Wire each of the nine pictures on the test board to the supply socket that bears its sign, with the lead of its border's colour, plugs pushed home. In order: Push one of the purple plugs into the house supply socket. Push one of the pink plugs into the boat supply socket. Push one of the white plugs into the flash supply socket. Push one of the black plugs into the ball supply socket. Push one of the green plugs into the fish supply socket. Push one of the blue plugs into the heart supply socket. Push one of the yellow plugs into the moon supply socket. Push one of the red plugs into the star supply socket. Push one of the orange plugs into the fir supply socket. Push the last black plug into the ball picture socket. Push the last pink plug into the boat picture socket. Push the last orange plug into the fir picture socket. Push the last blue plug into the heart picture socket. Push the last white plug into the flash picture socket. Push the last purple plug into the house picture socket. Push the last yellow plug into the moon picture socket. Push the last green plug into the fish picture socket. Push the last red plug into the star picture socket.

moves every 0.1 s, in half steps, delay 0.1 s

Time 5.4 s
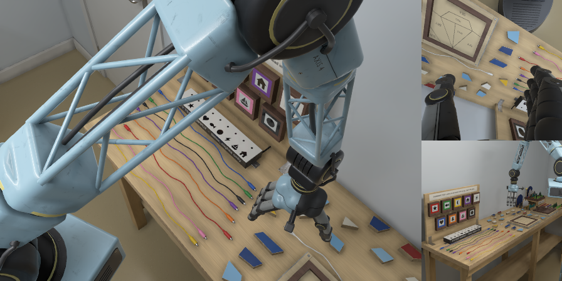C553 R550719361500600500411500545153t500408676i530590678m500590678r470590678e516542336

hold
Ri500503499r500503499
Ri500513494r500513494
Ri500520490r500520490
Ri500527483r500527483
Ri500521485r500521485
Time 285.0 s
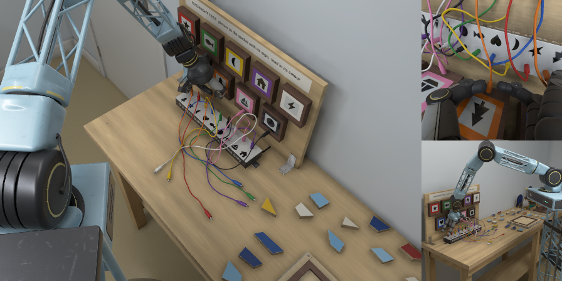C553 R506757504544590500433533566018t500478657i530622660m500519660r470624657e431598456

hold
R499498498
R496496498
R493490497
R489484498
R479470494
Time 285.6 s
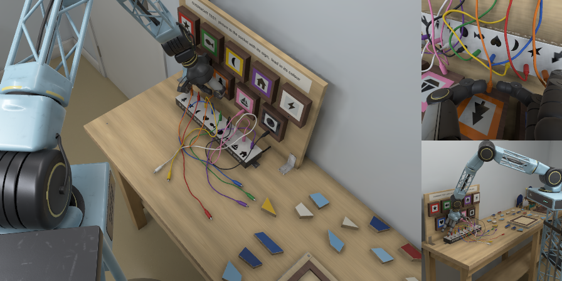C553 R504755503544590501433533566018t500478657i530621660m500519660r470624657e430597456

R468454488500496500500
R456434481500490500500
R448416472499482498500
R445412460499474498500
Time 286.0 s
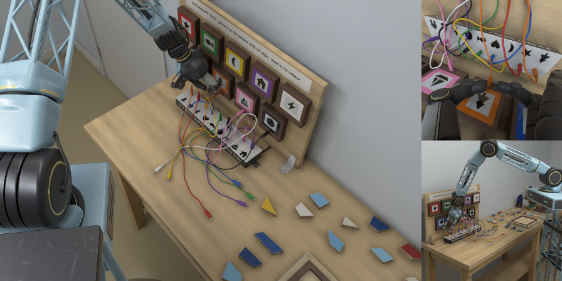C553 R496743500544590504428533562018t500478657i530621660m500519660r470624657e423583451

R444416448498462497500
R447432434493454493500
R453450421486448490500
R455470410479444490500
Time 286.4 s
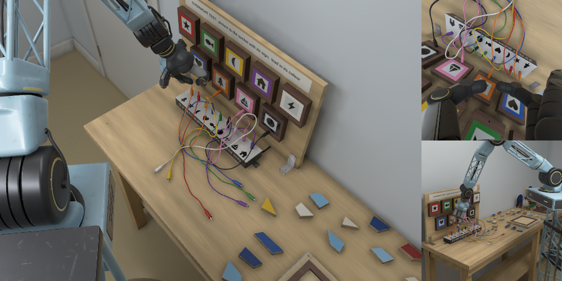C553 R485728487545588514414538535017t500478657i530621660m500519660r470624657e407568441

R458480401475444490500
R461486391468448492500
R465490386463452495500
R479498389463460503500
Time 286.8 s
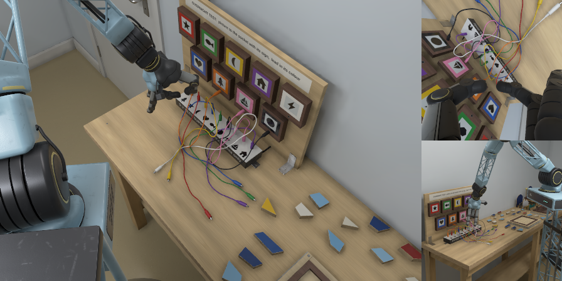C553 R477725465543589513411545492017t500478657i530621660m500519660r470624657e393563435

R501508401467470508500
R518512411472478512500
R525516426480486513500
R528516441488492515500
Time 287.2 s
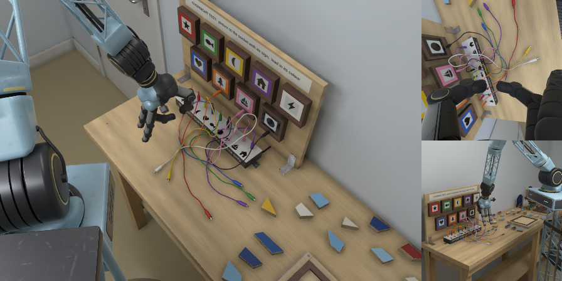C553 R478726448537593504412536469017t500478657i530621660m500519660r470624657e408556432

R532516450494496516500
R534514454494498516500
R539518443495498518500e624488480
R551522428501500523500e612504488
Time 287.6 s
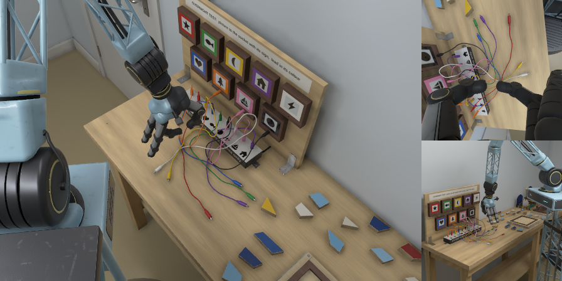C553 R484729438527596500410525464017t500478657i530621660m500519660r470624657e430553430

R555528413505500530500e596524504
R560534410509500532500e590546520
R563538415514498532500e581572540
R565544431515494531500e591588540
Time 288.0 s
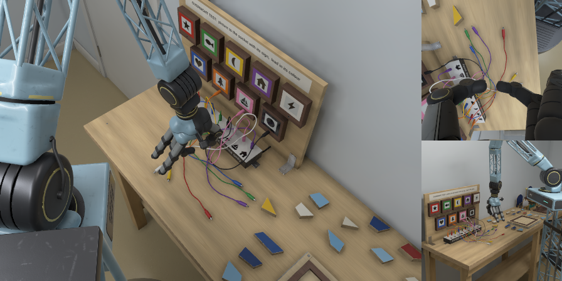C553 R494736421507600504407508464017t500478657i530621660m500519660r470624657e448562434

R562552452515488526500e612590524
R562562471515484523500e628586504
R568576501518478519500
R569588528517474515500
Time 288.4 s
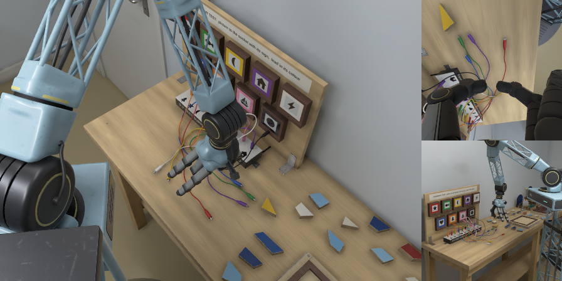C553 R507747412488598514410495456017t500478657i530621660m500519660r470624657e472581437

R563586552517474511500
R553576558516476506500
R539558548514482503500e554554488
R527542533510488501500e542536487
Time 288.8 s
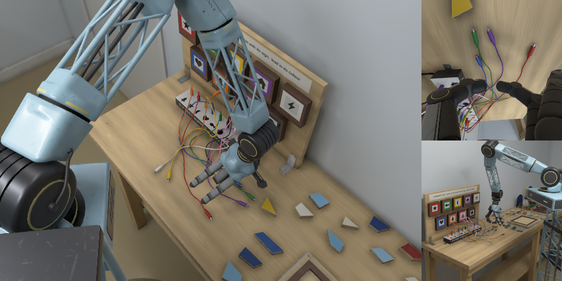C553 R519764422477595522420494440017t500478657i530621660m500519660r470624657e487598436

R515522519e520520494
R504510507502498499500e506508498
R498502504
hold
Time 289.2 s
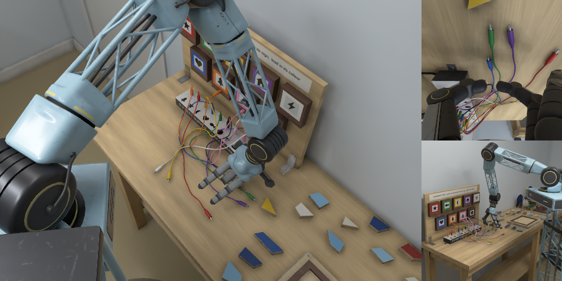C553 R521768425475594524423496437017t500478657i530621660m500519660r470624657e490601435

hold
hold
R498512504494500499500t500501500m500499500
R493526507490502499500m500498499
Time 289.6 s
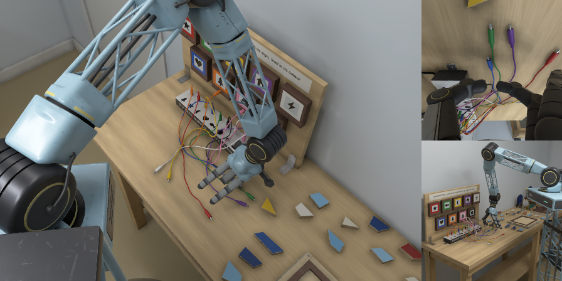C553 R521768425476594524423496437017t500478657i530621660m500519660r470624657e489602436

R486542512486504500500t500506497i500501499m500490495r500497502
R486550512483504499500t500502501i500503497m500499501r500500499
R491546508487502499500t500505499i500502498m500494498r500499501
R495538503t500499502i500505496m500504503r500503498
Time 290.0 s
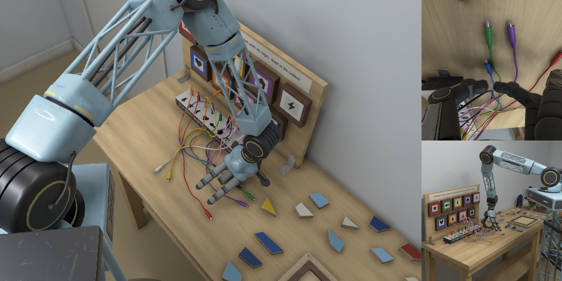C553 R519777427476596514421489439009t500482657i530620661m500514658r470623658e484610442

R498526501t500499501
R500518500m500504502
R500508500499500498500
hold
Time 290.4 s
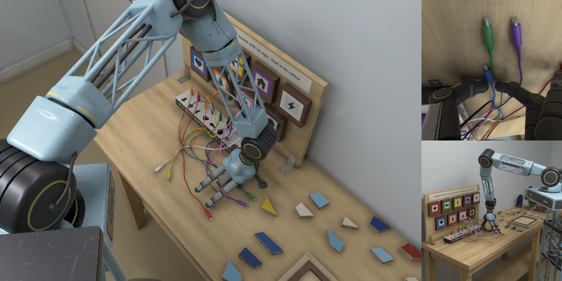C553 R519782427476596513421489439012t500482657i530624657m500517660r470624657e485614443

hold
hold
R500504500t500502500m500498500
Rt500505500m500495500
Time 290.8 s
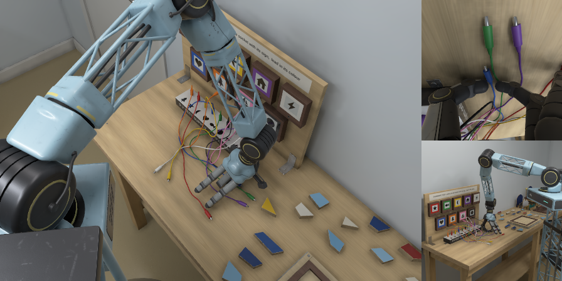C553 R519782427477596513421489439012t500482657i530625657m500517660r470624657e485614443

R500504500
Rt500504501m500495500
R500504500t500503501m500500501
R500502500t500503501m500501500
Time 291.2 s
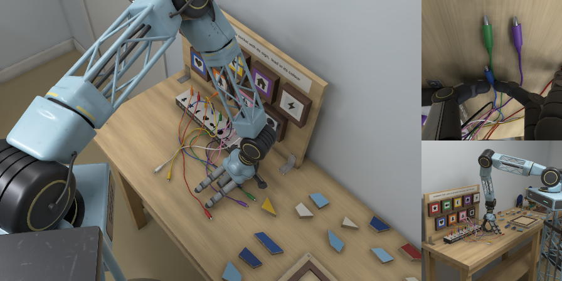C553 R519782427477596513421489439004t500486657i530625657m500513660r470624657e485614443

R500494500t500503500
R500484500t500504500
R500466500t500504500
R500458500t500504500
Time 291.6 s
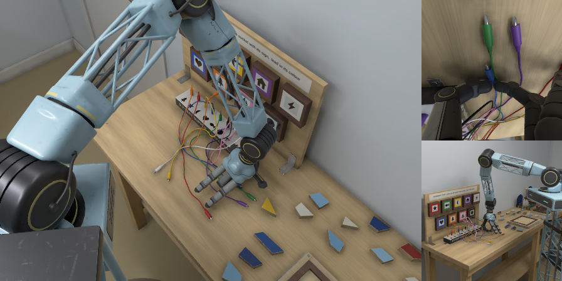C553 R519780427477596513421489439001t500490658i530625657m500514660r470624658e484611443

R498468501t500504500
Rt500500499m500498499
Rt500502498i500497503m500493497r500498502
Rt500504497i500493506m500489495r500494505
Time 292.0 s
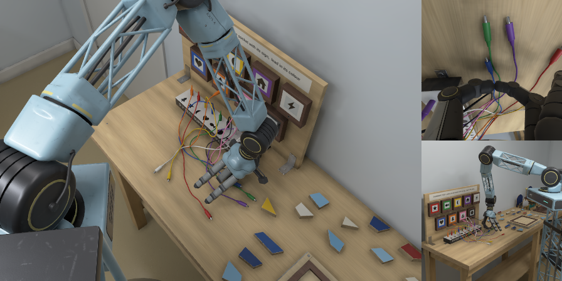C553 R518775427477596513421489439000t500493658i530625657m500514660r470624658e482608442

Rt500505496i500493506m500489494r500492507
R498500501502504499500t500502498i500497502m500493497r500496503
R493502504502510499500t500494500i500503498m500500499r500502498
R488502508502518496500t500489501i500506495m500505501r500507494
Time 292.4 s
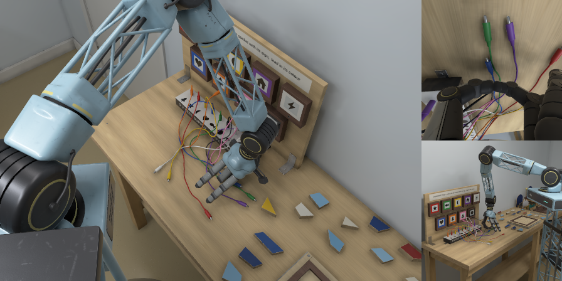C553 R518775428477596514420490441000t500492657i530618662m500511659r470617663e483607442

R486504512503524493500t500490501i500506495m500506501r500507494
R486506512504524492500t500493501
R488510511504520495500
R492516506503512498500
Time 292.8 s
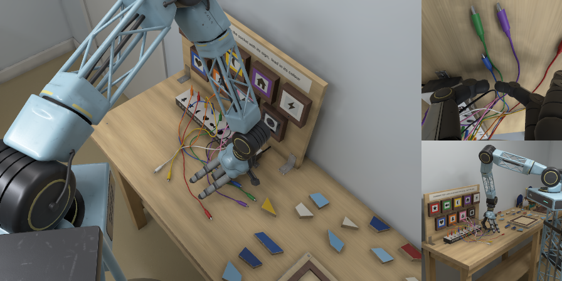C553 R516776430484597519412494454011t500482658i530625657m500517660r470624657e482606442

R497524502
R500526500
R502522499
R505512497500494500500
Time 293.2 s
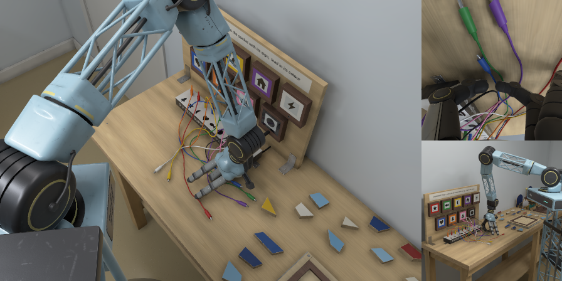C553 R515781431485597520410495457012t500482658i530625657m500517660r470625657e483610442

R506506491500486500500
R510502486500480500500
R512500485500476500500
R514500486499474498500
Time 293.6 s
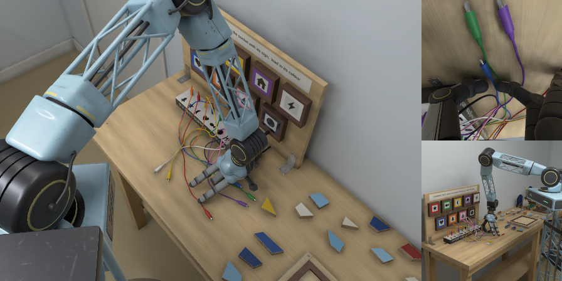C553 R517782429483597519415495448012t500481658i530625657m500517660r470625657e484612442

R514500486499472498500
R513500484500470500500
R514500486500472500500
R514500488500476500500
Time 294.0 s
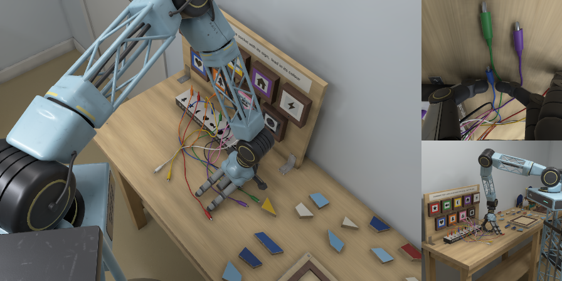C553 R520782425480597515427495431012t500481658i530625657m500517660r470625657e485614442

R509500492500482500500
R503502493500490500500
hold
Rm500500501
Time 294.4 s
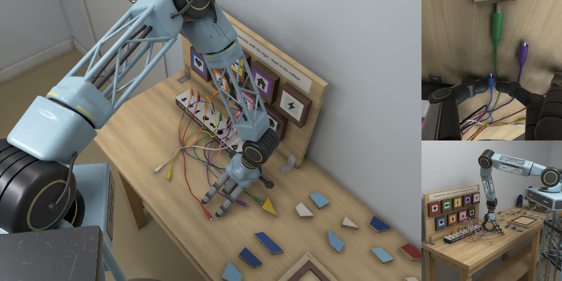C553 R521782424478597513435495424012t500482658i530625657m500517659r470625657e485615442

R500500500
Rt500502500m500500501
R500502500t500505500m500496500
R500504500m500495500
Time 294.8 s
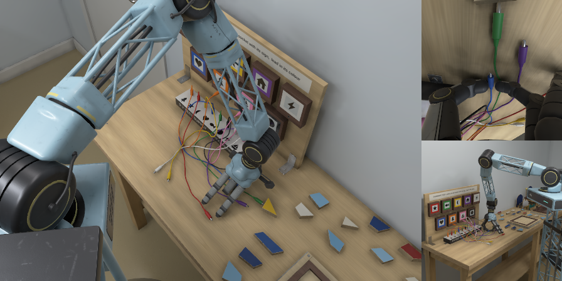C553 R521782424478597512435495424008t500484658i530625657m500515660r470625657e485615442

Rt500504500
R501504502t500500499m500499500
Rt500502499i500498502m500495498r500496503
Ri500496504r500494505
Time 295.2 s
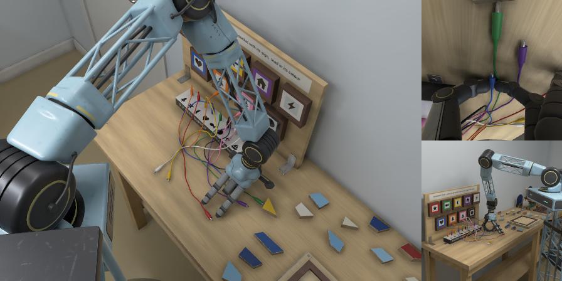C553 R521782424478597512435495424006t500485657i530624658m500514659r470622659e485615442

Rt500502499i500495504r500493506
Ri500495504r500493505
R501494502i500496503r500494505
R501484502i500494505r500496503
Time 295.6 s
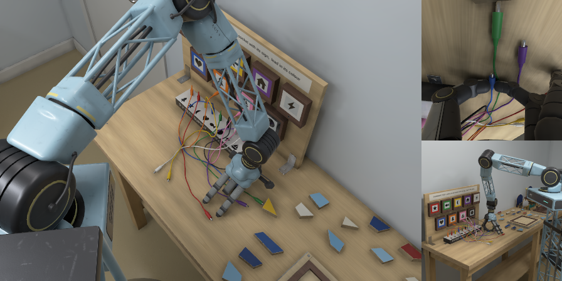C553 R521782424478597512435495424005t500485657i530620661m500514659r470615665e485614442

R501470502i500494505r500497502
R499460498
R500468500t500502499i500499500m500496498
R500486500
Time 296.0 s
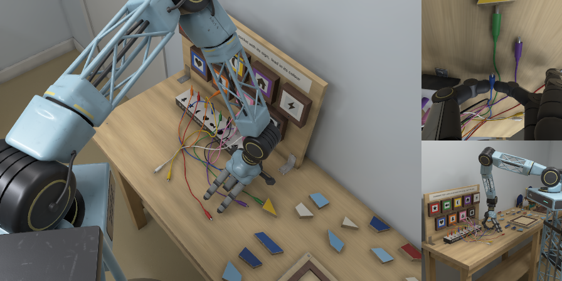C553 R521775424479597512435496424005t500485658i530614666m500513660r470612667e484609442

Ri500500499
Ri500498501
R497498499
R488496493500506500500
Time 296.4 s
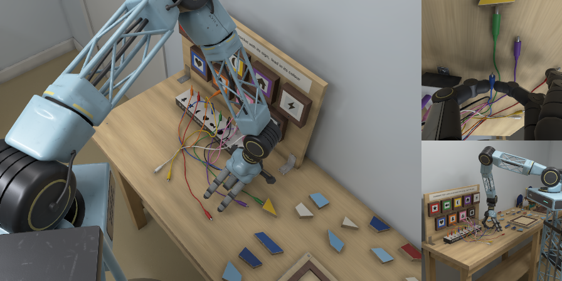C553 R521775424479597513435495424005t500485658i530613666m500513660r470612667e483608442

R480494487500512500500
R465492475500522500500
R453490469500530500500
R444496463500538500500
